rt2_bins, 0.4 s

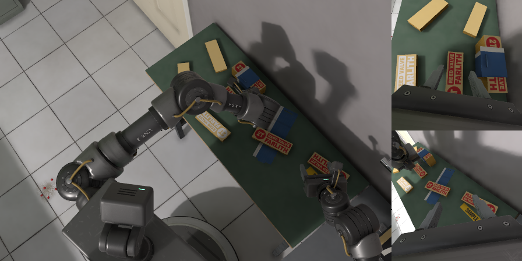R 560 -190 139, 52 52 -68, 70 -72 -2, 72. L 629 179 47, 21 54 -81, 93 -36 0, 60. Base. Camera 123 -219 1400, 22 29 -93, 65 -76 -9

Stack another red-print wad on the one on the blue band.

0 128 128 128 128 128 128 87 128 128 119 128 128 130 116 128 128 128
